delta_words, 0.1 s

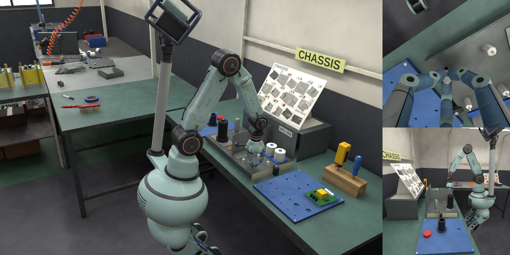R 321 896 1358, 0 100 1, 54 -1 84, 5, tips 0 -9 145, 9 6 146, -10 6 145. Base. Camera 961, 0 45 89, 100 0 0

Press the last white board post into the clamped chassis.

R left 1 down 4 near 2 tipaway 1 tipright 1 open 46t500534471i459475449m542475450 B500500500
